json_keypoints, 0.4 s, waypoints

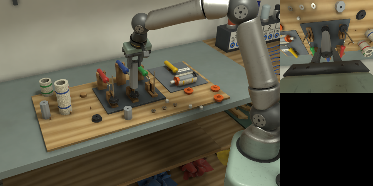R 593 -109 211, 25 -24 -94, 71 71 1, 35. Base. Camera 144 995 825, 30 -79 -54, -94 -35 -1
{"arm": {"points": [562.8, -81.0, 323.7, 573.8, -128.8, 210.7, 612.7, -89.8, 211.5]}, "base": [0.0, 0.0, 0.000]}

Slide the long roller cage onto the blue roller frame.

{"arm": {"points": [562.6, -80.3, 294.4, 575.7, -125.9, 181.4, 610.5, -91.1, 182.1]}}
